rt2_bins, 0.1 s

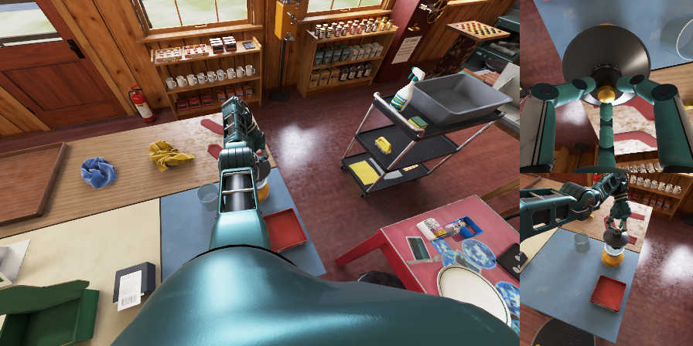R 604 -158 1081, 0 0 -100, 68 73 0, 33, tips 0 -25 152, 21 12 152, -22 13 152. Camera 99 -22 1710, 55 -18 -81, -31 -95 0

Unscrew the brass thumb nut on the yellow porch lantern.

0 128 128 128 128 128 128 209 128 130 128 126 127 128 130 127 128
